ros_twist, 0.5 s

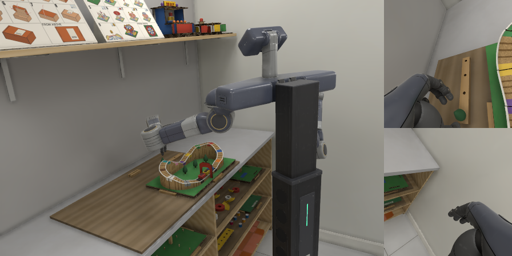R 300 -521 172, 0 0 -100, 83 -56 0, 96, tips 15 -12 123, 21 106 124, 4 106 125, -13 107 122, -28 104 102. L 636 259 112, -1 -1 -100, -88 48 1, 39, tips 15 -20 124, 23 -74 125, 6 -74 125, -10 -40 66, -21 -39 60. Base. Camera -918 855 725, 85 -44 -28, -47 -88 -8

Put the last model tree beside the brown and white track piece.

right_twist: {linear: {x: -0.001, y: 0.000, z: 0.000}, angular: {x: 0.00, y: 0.00, z: 0.00}}
right_gripper: {position: 0.096}
right_thumb: {thumb_x: 0.000, thumb_y: 0.000, thumb_z: 0.000}
right_index: {index_x: 0.000, index_y: 0.000, index_z: 0.000}
right_middle: {middle_x: 0.000, middle_y: 0.000, middle_z: 0.000}
right_ring: {ring_x: 0.000, ring_y: 0.000, ring_z: 0.000}
right_little: {little_x: 0.000, little_y: 0.000, little_z: 0.000}
left_twist: {linear: {x: 0.021, y: 0.004, z: -0.021}, angular: {x: 0.00, y: 0.00, z: -0.02}}
left_gripper: {position: 0.040}
left_thumb: {thumb_x: 0.000, thumb_y: 0.000, thumb_z: 0.000}
left_index: {index_x: 0.000, index_y: 0.000, index_z: 0.000}
left_middle: {middle_x: 0.000, middle_y: 0.000, middle_z: 0.000}
left_ring: {ring_x: 0.000, ring_y: 0.000, ring_z: 0.000}
left_little: {little_x: 0.000, little_y: 0.000, little_z: 0.000}
cmd_vel: {linear: {x: 0.000, y: 0.000}, angular: {z: 0.000}}
